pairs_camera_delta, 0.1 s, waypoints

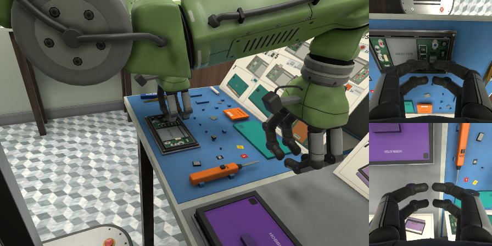R 183 65 419, -6 85 53, -38 -51 77, 6, tips 18 -11 131, 18 11 131, -18 11 130, -18 -11 131. L -27 -15 649, 2 83 55, -38 -51 77, 7, tips 19 12 130, 18 -11 130, -18 -11 130, -18 11 130. Base. Camera 350, 6 -85 -53

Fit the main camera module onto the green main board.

R: position x=+0 y=+0 z=+0 rotation rx=-0.2 ry=+0.1 rz=-0.1 thumb thumb_x=+0 thumb_y=+0 thumb_z=+0 index index_x=+0 index_y=+0 index_z=+0 middle middle_x=+0 middle_y=+0 middle_z=+1 ring ring_x=+0 ring_y=+0 ring_z=+0 | L: position x=+40 y=+23 z=-33 rotation rx=-3.1 ry=-3.8 rz=+5.6 grip=+3 thumb thumb_x=+0 thumb_y=+2 thumb_z=+0 index index_x=+0 index_y=-2 index_z=+0 middle middle_x=+0 middle_y=-3 middle_z=+0 ring ring_x=+0 ring_y=+2 ring_z=+0 | base forward=+0 left=+0 turn_left=+0.0
